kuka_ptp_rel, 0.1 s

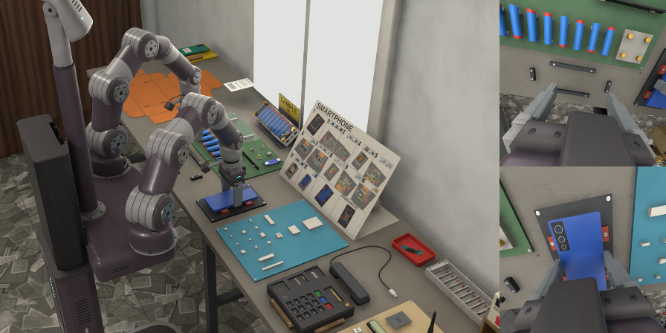R joints -36 39 27 78 0 36 35, 425 72 28, 0 0 -100, 1 -100 0, 76. L joints 25 14 31 93 0 42 -25, 408 349 134, 0 0 -100, 0 -100 0, 94. Torso joints 679. Base. Camera -324 -1472 1354, 38 72 -58, 89 -47 0

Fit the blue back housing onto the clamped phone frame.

R: GRIP(65.9)
